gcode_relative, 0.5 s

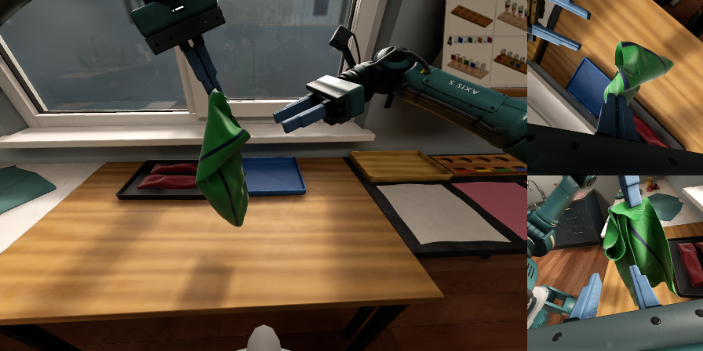R 465 -38 331, -25 90 -35, 96 27 -1, 40. L 482 89 384, 15 -30 -94, -44 83 -34, 2. Base. Head 0 35. Camera 117 0 456, 81 0 -58, 0 -100 0

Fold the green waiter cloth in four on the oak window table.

T2 G91 G1 X11.7 Y-0.9 Z-0.6 A0.1 B-0.3 C-10.5 S1.1
